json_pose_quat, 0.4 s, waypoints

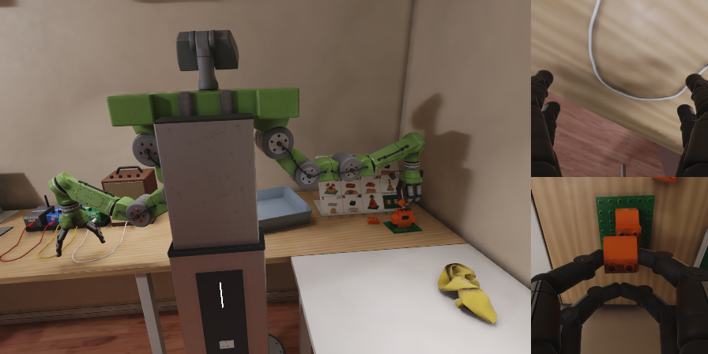R 198 -781 132, 1 -5 -100, 100 5 1, 24, tips 19 -19 146, 18 22 146, -18 5 140, -18 -5 141. L 150 567 66, 0 0 -100, 51 -86 0, 126, tips 18 74 147, 18 -74 147, -18 -74 147, -18 74 147. Base. Camera -912 -102 673, 94 -6 -33, -8 -100 -4
{"right": {"position": [0.198, -0.781, 0.132], "rotation": [0.019, 0.691, 0.723, -0.014], "gripper": 0.024, "thumb": [0.019, -0.019, 0.146], "index": [0.018, 0.022, 0.146], "middle": [-0.018, 0.005, 0.140], "ring": [-0.018, -0.005, 0.141]}, "left": {"position": [0.150, 0.567, 0.066], "rotation": [0.001, -0.964, -0.265, -0.001], "gripper": 0.126, "thumb": [0.018, 0.074, 0.147], "index": [0.018, -0.074, 0.147], "middle": [-0.018, -0.074, 0.147], "ring": [-0.018, 0.074, 0.147]}, "base": [0.000, 0.000, 0.000]}

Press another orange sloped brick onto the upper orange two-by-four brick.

{"right": {"position": [0.205, -0.781, 0.131], "rotation": [0.017, 0.690, 0.723, -0.016], "gripper": 0.009, "thumb": [0.019, 0.016, 0.127], "index": [0.018, -0.027, 0.114], "middle": [-0.018, -0.024, 0.121], "ring": [-0.018, 0.024, 0.121]}, "left": {"position": [0.156, 0.566, 0.064], "rotation": [0.001, -0.964, -0.264, 0.002]}}
